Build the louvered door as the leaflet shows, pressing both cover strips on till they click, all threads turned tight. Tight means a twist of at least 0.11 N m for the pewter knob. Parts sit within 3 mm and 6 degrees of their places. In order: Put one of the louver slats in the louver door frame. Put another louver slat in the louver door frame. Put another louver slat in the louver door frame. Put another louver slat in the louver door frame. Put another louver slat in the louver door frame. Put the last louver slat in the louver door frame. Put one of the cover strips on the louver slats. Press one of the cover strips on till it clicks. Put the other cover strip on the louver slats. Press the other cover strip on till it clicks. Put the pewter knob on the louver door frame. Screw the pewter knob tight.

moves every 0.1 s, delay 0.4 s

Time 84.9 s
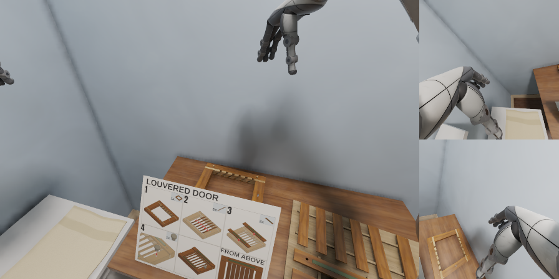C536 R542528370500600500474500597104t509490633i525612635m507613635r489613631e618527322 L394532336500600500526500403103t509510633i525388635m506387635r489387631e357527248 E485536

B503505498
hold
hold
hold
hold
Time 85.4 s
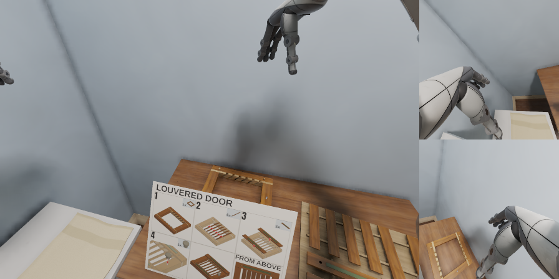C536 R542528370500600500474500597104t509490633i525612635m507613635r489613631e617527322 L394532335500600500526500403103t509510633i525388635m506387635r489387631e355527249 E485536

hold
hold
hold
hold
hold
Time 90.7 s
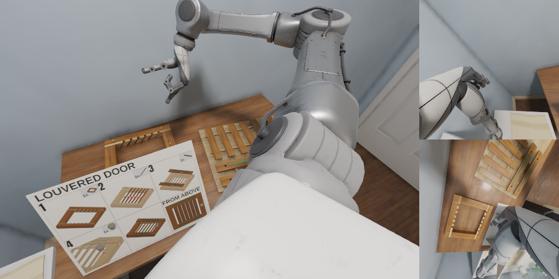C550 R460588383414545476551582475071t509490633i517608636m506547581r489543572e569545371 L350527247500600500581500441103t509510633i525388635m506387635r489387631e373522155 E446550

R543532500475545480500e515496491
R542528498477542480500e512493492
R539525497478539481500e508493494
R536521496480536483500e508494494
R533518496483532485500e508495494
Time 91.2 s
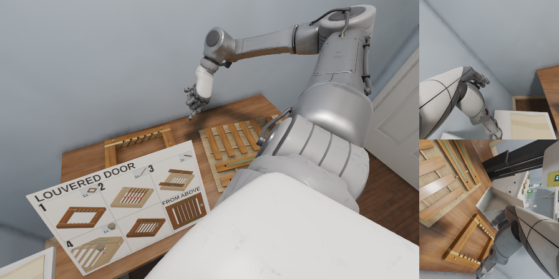C550 R485615390440578519505528404071t509490633i517608636m506547581r489543572e581543365 L350527247500600500581500441103t509510633i525388635m506387635r489387631e373522155 E446550

R529515495486529486500e505496496
R524512495488525488500
R520509496490520490500
R516506497493516492500 L500500498
R511504497495511494500
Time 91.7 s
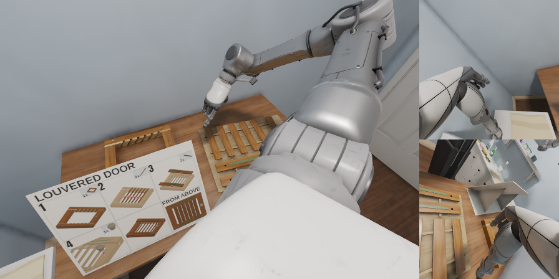C550 R507628389482598513444501417071t509490633i517608636m506547581r489543572e586538361 L350527248500600500581500441103t509510633i525388635m506387635r489387631e372522155 E446550

R506501497497507497500
R503500498
R502499498
hold
hold
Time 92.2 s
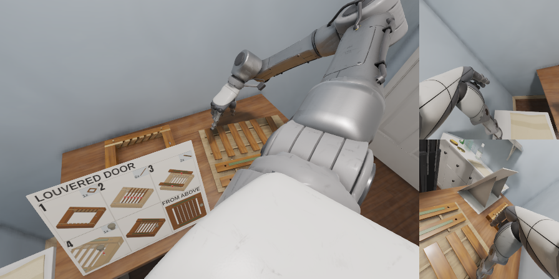C550 R516632388499600501422500437071t509490633i517608636m506547581r489543572e587535360 L350527248500600500581500441103t509510633i525388635m506387635r489387631e372522155 E446550

hold
hold
hold
R501497496
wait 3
R500500499t500502500i499503499
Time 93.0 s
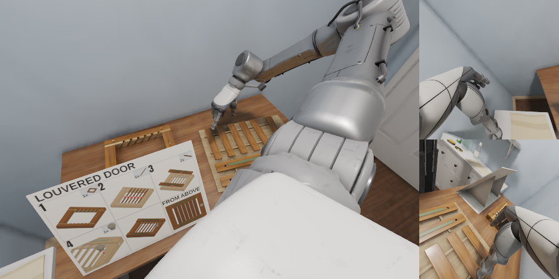C550 R516633387500600500420500440071t509490633i517608636m506547581r489543572e587534359 L350527248500600500581500441103t509510633i525388635m506387635r489387631e372522155 E446550

R497507498500504500500t501506501i499499500
R493515498500508500500t501509501i499496500
R491521497500510501500t502510501i500492500
R491522498500510501500t502510500i500495499
R491522498500511501500t501510500i500497498
R491523498500511501500t502509500i500496499
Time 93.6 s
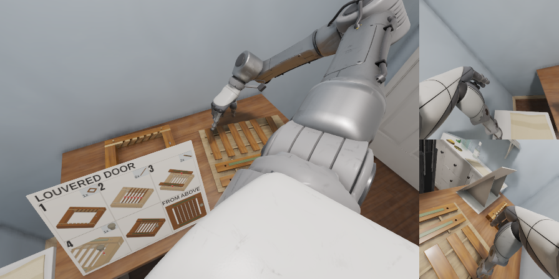C550 R516634387500600500419500441068t509492633i516607636m506547581r489543572e587535359 L350527248500600500581500441103t509510633i525388635m506387635r489387631e372522155 E446550

R490523497500511501500t502510500i500493500
R490522497501511501500t502510500i500490500
R491520497501510501500t502509500i500489500
R493517498501508501500t500502500i500490500
R496510498500505500500t500501500i500496500
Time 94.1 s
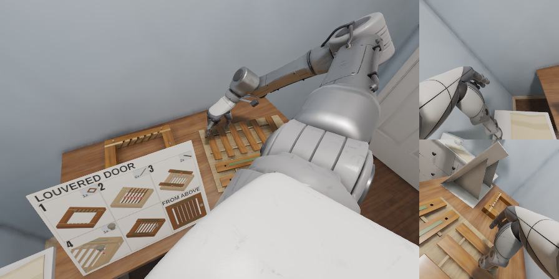C550 R511645386499600499410499456050t511506634i516598636m506547581r489543572e589547360 L350527248500600500581500441103t509510633i525388635m506387635r489387631e372522155 E446550

Rt500501500i500496500
Rt500501500
Rt500502500
Rt500503499i500495499m500500499r500500499
R501499499t501509499i501490499m500500497r500500497
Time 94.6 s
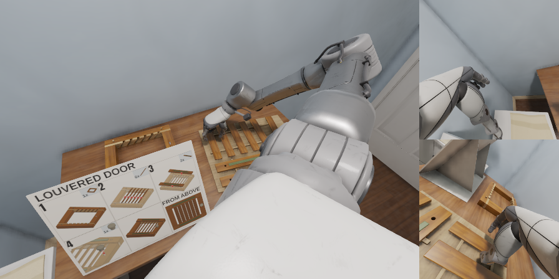C550 R506657386498600499404498473032t513517634i516583636m506547580r489543572e589556360 L350527248500600500581500441103t509510633i525388635m506387635r489387631e372522155 E446550

Rt500499500i500499500m500501500r501500500
Rt500499500i500503500m500500501r500500501
R500500499
R501506498t500499500m500500501
R501512498
R501513499
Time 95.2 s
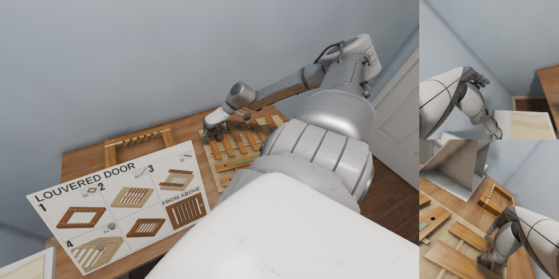C550 R506657386498600499404498473022t514523634i517576635m506547578r489543570e589556360 L350527248500600500581500441103t509510633i525388635m506387635r489387631e372522155 E446550

R500511499
R500507499
R500505498501500500500
R501504498
R501504498
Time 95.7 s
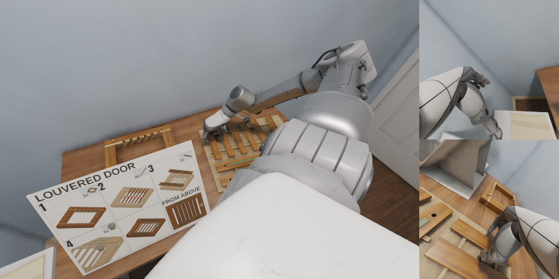C550 R506660386498600499404498473028t514520634i517581635m506547580r489543572e588560360 L350527248500600500581500441103t509510633i525388635m506387635r489387631e372522155 E446550

R501503499
R500503499
hold
hold
hold
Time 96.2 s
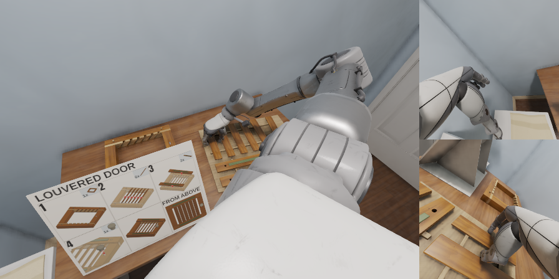C550 R506665386498600499404498473028t514520634i517581635m506547580r489543572e588563359 L350527248500600500581500441103t509510633i525388635m506387635r489387631e372522155 E446550

Rt500501501
hold
R501499500
R501498500e503504497
R500498499
R501498498
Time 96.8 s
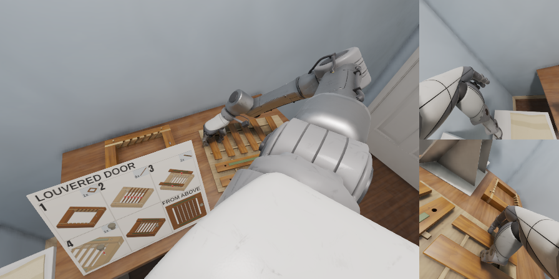C550 R506665386499600500404499473028t514520634i517581635m506547580r489543572e588563360 L350527248500600500581500441103t509510633i525388635m506387635r489387631e372522156 E446550

hold
hold
Rt501503499
Rt501506499i499496500
hold
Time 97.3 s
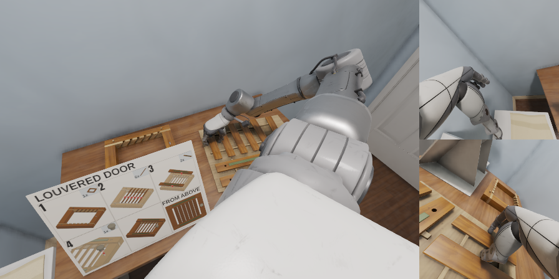C550 R506665386498600500404498473027t514521635i517581635m506547580r489543572e588564359 L350527248500600500581500441103t509510633i525388635m506387635r489387631e372522155 E446550

Ri500496500
Rt500503500i500496500
Ri500496500
Rt500502500i500496500
Rt500503500i500501500
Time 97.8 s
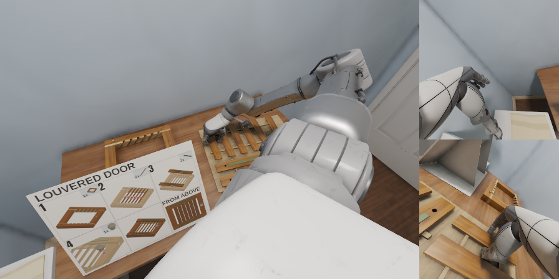C550 R506665386498600499404498473020t515526634i516578635m506547580r489543572e588564359 L350527248500600500581500441103t509510633i525388635m506387635r489387631e372522155 E446550

Rt500501500i500498500
Rt500506499i501493499m500500498r500500498
Rt500509498i501488498m500500496r500500497
Rt500510498r500500497
Rt501511497i501489497m500500497r500500497
Rt501512497m500500497r500500497
Rt501511497m500500497r500500497
Rt501511498i501489498m500500497r500501497
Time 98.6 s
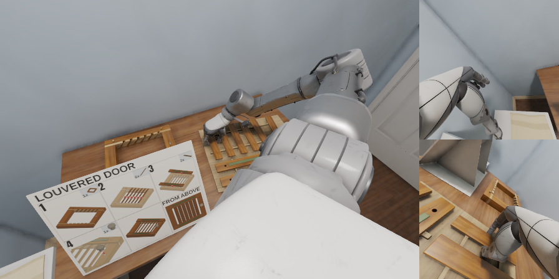C550 R506665386498600499404498473016t515528634i517574635m507547577r489543569e588564359 L350527248500600500581500441103t509510633i525388635m506387635r489387631e372522155 E446550

Rt500511498m500500497r500501497
R500498499t500511498m500500497r500501497
R500495499t501511497m500500497r500501497
R500491499t501511497m500500497
R501486499t501511497m500501498r500501498
R500481498t501511497m500501498r500501499
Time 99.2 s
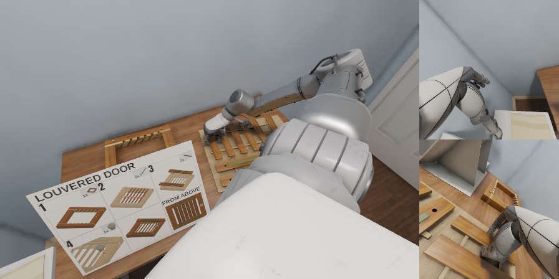C550 R506665386498600499404498473015t515529634i516574635m507547573r489544564e588564359 L350527248500600500581500441103t509510633i525388635m506387635r489387631e372522155 E446550

R498472498t501511497m500502499r500502499
R493466498501500498500t501511498m500501499
R478473495502499492500t501511498e482482513
R463485493504498486500t501511498e469501519
R455493494505498483500t501511497e459512524
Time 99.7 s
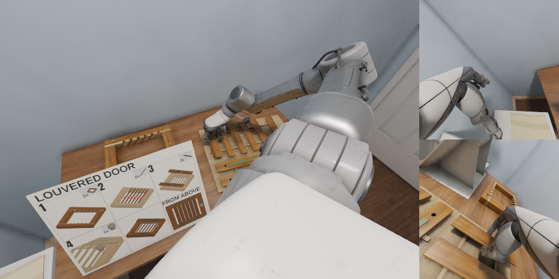C550 R506659386498600500404498473016t515529634i516574635m507548568r489546561e589559359 L350527248500600500581500441103t509510633i525388635m506387635r489387631e372522155 E446550

R453497494505498483500t501511497
R453497494506498483500t501511497
R454497493506499483500t501511497
R454497493506499483500t500511498
R454498492506498483500t500511498
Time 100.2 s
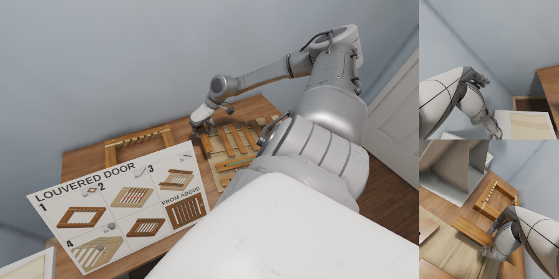C550 R493649384515599505405516472016t515529634i516574635m507549568r489547560e578554367 L350527248500600500581500441103t509510633i525388635m506387635r489387631e372522156 E446550

R454499492506498483500t500511498
R455500492505498483500t500511497
R461502493505498485500t500511497
R470505494504498489500t500511497
R482511495502499493500t500511497
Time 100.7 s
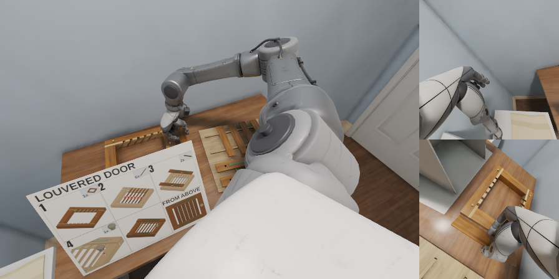C550 R472648382542590515415544472016t515529634i516574635m507549568r489547560e547563377 L350527247500600500581500441103t509510633i525388635m506387635r489387631e373522155 E446550

R492515496501499497500t500511497
R498511497t500511497
Rt500511498
Rt500511498
Rt500511498
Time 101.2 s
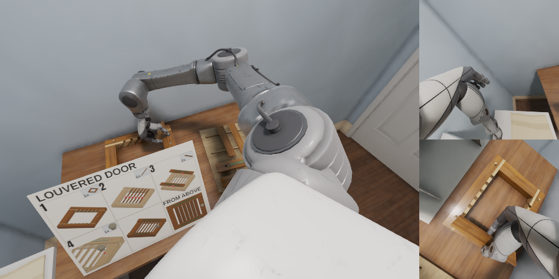C550 R453651380564573523431568475016t515529634i516574636m507549568r489547560e518570376 L350527247500600500581500441103t509510633i525388635m506387635r489387631e374522155 E446550

Rt500511497
Rt500511497
Rt500511497
Rt500511497
Rt500511497
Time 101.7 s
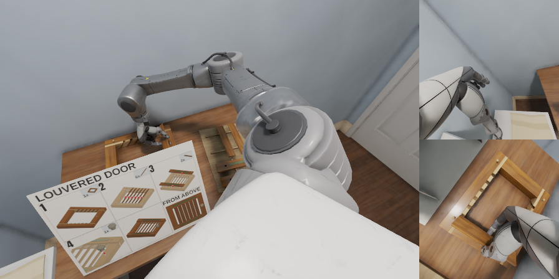C550 R452654379564573524431568475016t515529634i516574636m507549568r489547560e516572375 L350527247500600500581500441103t509510633i525388635m506387635r489387631e373522155 E446550

Rt500511497
R501499500t500511498
R501500501t500511498
Rt500511498
Rt500511497
Rt500511497
Rt500511497
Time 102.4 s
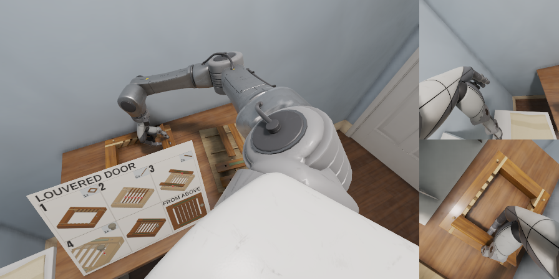C550 R452654380564573524431568475016t515529634i516574636m507549568r489547560e516572375 L350527247500600500581500441103t509510633i525388635m506387635r489387631e373522155 E446550

R502502499t500511497i502488497
R502508499t500511497
R501510499500499499500t500511497
R501508499t499511497
R501506499t499511497i501489497
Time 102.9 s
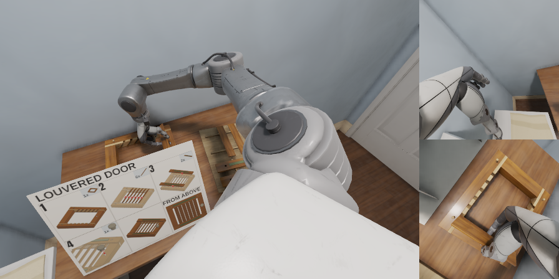C550 R452654380564573524431568475016t515529634i516574636m507549568r489547560e516572375 L350527247500600500581500441103t509510633i525388635m506387635r489387631e373522155 E446550

R501505499t499511497
R500504498500500501500t499511498
R498503498t500511498
R497503498t500512498
R496504498t500512497
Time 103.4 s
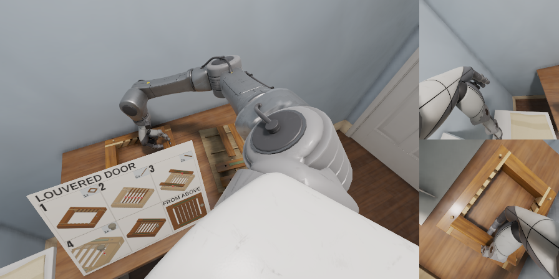C550 R452658380565572524432569474016t515529634i517574635m507549568r489547560e515574375 L350527247500600500581500441103t509510633i525388635m506387635r489387631e373522155 E446550

R496505497t500512497
R495505497t500512497
R496504498t500511497
Rt500512497
Rt500512497
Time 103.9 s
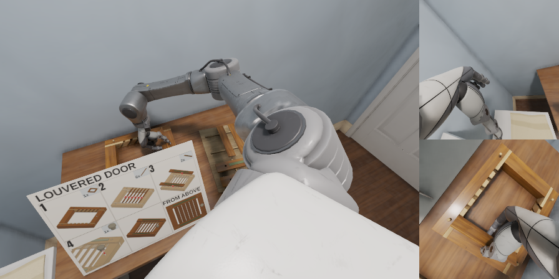C550 R451661379564573524432569474017t515528634i516573635m507549568r489547560e514576374 L350527247500600500581500441103t509510633i525388635m506387635r489387631e373522155 E446550

R501499499t500512498
Rt500512498
Rt500506499i501495499
R501498499t500500499i500500501
Rt500499500i500501500
R501497500
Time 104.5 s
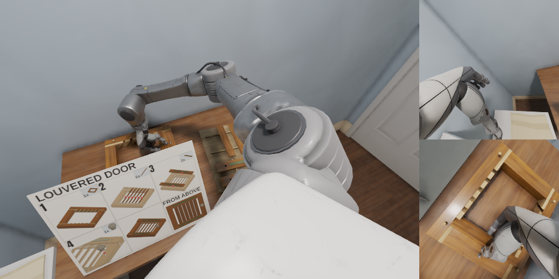C550 R449663378564573524432569474016t515528634i516574635m507549568r489547560e512577373 L350527247500600500581500441103t509510633i525388635m506387635r489387631e373522155 E446550

R500494500t500499500i500500499
R498490498t500499500i500501500
R498486498t499495500i500505500m500500501
R498484498t499494500i500506500m500499506r500498505
R500479498i500504500r500499505
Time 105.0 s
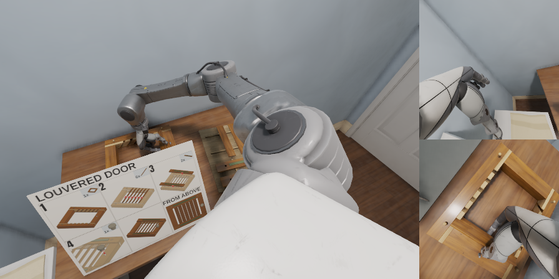C550 R449663378564573524432568474019t515527634i516575636m507549568r489547560e512577373 L350527247500600500581500441103t509510633i525388635m506387635r489387631e373522155 E446550

R503471499i500502500m500500506r500499506
R515472502499501504500m500500506r500499506
R534482506497501509500m500500506
R549492508495502513500m500499505r500498504
R556498509494502515500
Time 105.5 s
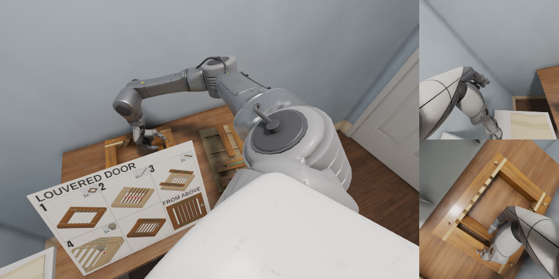C550 R448655378564573524432568474026t514521634i516581635m507548572r489546564e512573374 L350527247500600500581500441103t509510633i525388635m506387635r489387631e373522155 E446550

R556501510494502515500
R556502510495502515500
R554503509495502515500
R554503508494502515500
R555503509494502515500
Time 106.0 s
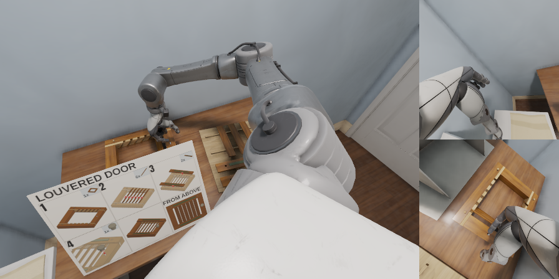C550 R465647380550584519420554472027t514521634i516581635m507547580r489544571e540565377 L350527247500600500581500441103t509510633i525388635m506387635r489387631e373522155 E446550

R556503510495503515500
R555503510495503515500
R553503509496502514500
R548506509497502513500e529494480 Le499501502
R540511508497502511500
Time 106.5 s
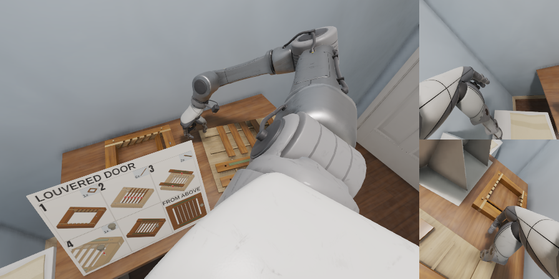C550 R492649385525596509408527471027t514521634i516581635m507547580r489543571e574554369 L350527247500600500581500441103t509510633i525388635m506387635r489387631e373522155 E446550

R528516505498502507500
R516521502500501504500
R507518500
R503509499500500500500
hold
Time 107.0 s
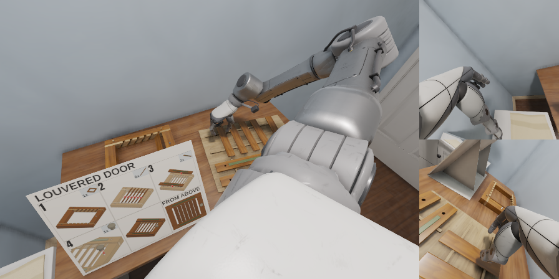C550 R516651390501600500404501473027t514521634i516581635m507547580r489543571e591548358 L350527248500600500581500441103t509510633i525388635m506387635r489387631e372522155 E446550

R501499498
hold
hold
R501505499
R501511498
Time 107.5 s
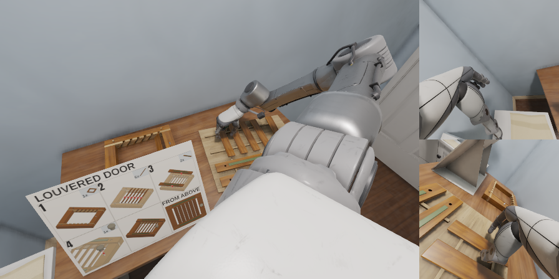C550 R520658390497600499404497473027t514521634i516581635m507547580r489543571e594555355 L350527248500600500581500441103t509510633i525388635m506387635r489387631e372522155 E446550

R500511498
R500508498
R501506498
R501505498
R500503499
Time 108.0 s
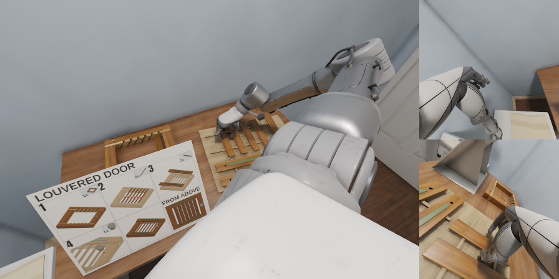C550 R520661390497600499404497474027t514521634i516581635m507547580r489543571e594558356 L350527248500600500581500441103t509510633i525388635m506387635r489387631e372522155 E446550

R500500499
hold
hold
hold
hold
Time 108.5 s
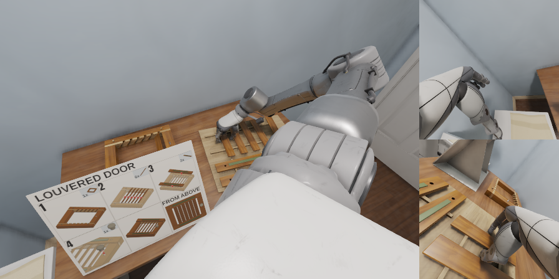C550 R520665390497600499404497474027t514521634i516581635m507547580r489543571e594561355 L350527248500600500581500441103t509510633i525388635m506387635r489387631e372522155 E446550

R500498498
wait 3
Rt501503500i500497500
Rt501505500i500496500
Ri500496500
Rt501504500i500496500
Rt501504500i500496500
Ri500496500
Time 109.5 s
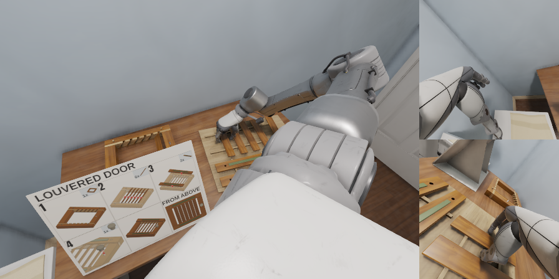C550 R520664390497600499404497474027t514521634i516581635m507547580r489543571e594561355 L350527248500600500581500441103t509510633i525388635m506387635r489387631e372522155 E446550

Rt501504500i500496500
Rt500500499i500499500
Rt500504499i500496499m500500499
Rt501509498i501491498m500500497r500500497
Rt501511498i501489498m500500496
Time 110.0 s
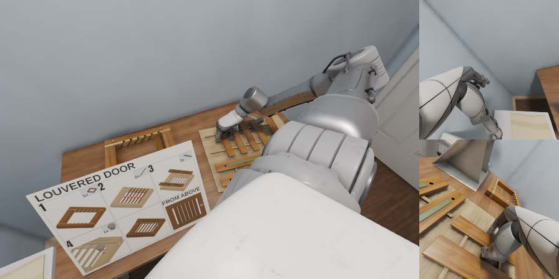C550 R520664390497600499404497474018t515527634i516576635m507547580r489543571e594561355 L350527248500600500581500441103t509510633i525388635m506387635r489387631e372522155 E446550

Rt500511498i501490498r500500497
Rt500511498i501489498m500500497r500500497
Rt500511498m500500497r500500497
Rt500511497m500500497r500500497
Rt500511497m500500497r500501497
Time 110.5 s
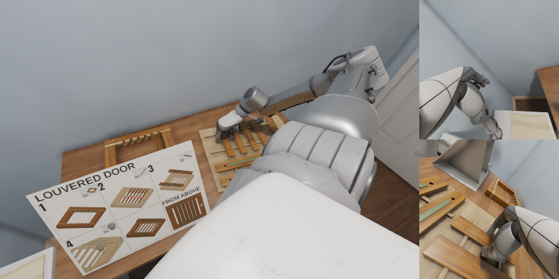C550 R520664390497600499404497474016t515528634i517574635m507547577r489543568e594561355 L350527248500600500581500441103t509510633i525388635m506387635r489387631e372522155 E446550

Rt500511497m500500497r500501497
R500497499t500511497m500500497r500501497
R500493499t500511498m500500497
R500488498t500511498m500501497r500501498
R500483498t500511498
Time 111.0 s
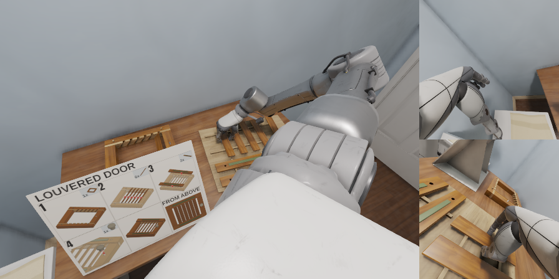C550 R520664390497600499404497474016t515528634i516574636m507547573r489544565e594561355 L350527248500600500581500441103t509510633i525388635m506387635r489387631e372522155 E446550

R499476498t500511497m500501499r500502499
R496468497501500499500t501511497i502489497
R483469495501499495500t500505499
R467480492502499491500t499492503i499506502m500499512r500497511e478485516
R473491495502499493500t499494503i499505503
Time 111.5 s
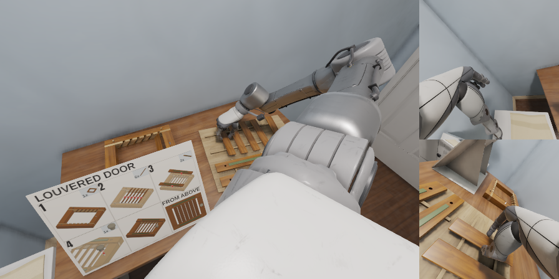C550 R520659390497600500404497474006t516535633i517567634m507548568r489545561e594557355 L350527248500600500581500441103t509510633i525388635m506387635r489387631e372522155 E446550

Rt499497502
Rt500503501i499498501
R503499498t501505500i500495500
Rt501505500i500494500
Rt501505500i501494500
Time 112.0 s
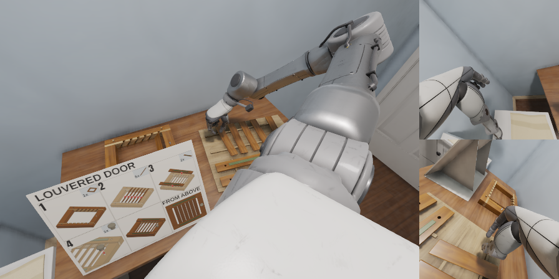C550 R511649388507600502404507473006t516535634i517567635m507547577r489544569e588546360 L350527248500600500581500441103t509510633i525388635m506387635r489387631e373522156 E446550

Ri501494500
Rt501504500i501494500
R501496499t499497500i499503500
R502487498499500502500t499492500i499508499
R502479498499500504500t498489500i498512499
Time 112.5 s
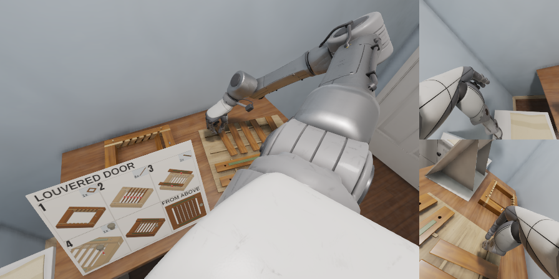C550 R510649388507600502404507472000t517541634i517561636m507547580r489543571e588546360 L350527248500600500581500441103t509510633i525388635m506387635r489387631e372522156 E446550

R502477498499500505500t498488500i499514499 L501499497
R501480499499500504500t498489500i499513500
R500489499t498489500i500512500
R500496499t499491500
hold
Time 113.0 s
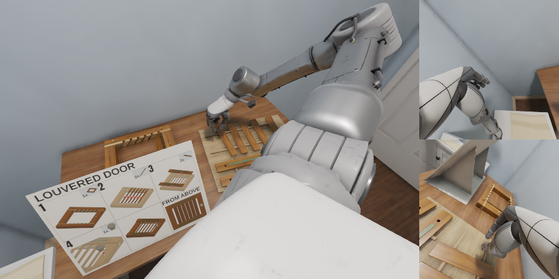C550 R510644388504600501404504472003t516536634i517564636m507547580r489543571e589542359 L350527248500600500581500441103t509510633i525388635m506387635r489387631e372522155 E446550

Ri500502500
hold
hold
hold
hold
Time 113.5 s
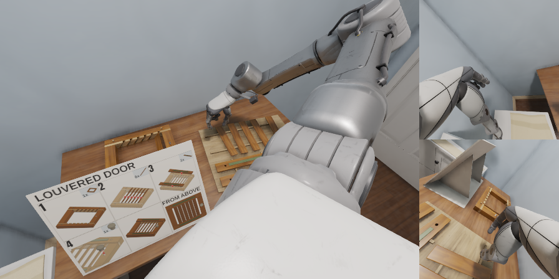C550 R510639388500600500404501472027t514521634i516581636m507547580r489543571e589537358 L350527248500600500581500441103t509510633i525388635m506387635r489387631e372522155 E446550

R506507500500499501500
R511516501500498501500
R513521501500497501500
R513522501500497501500
R512522501499497501500
R512521501
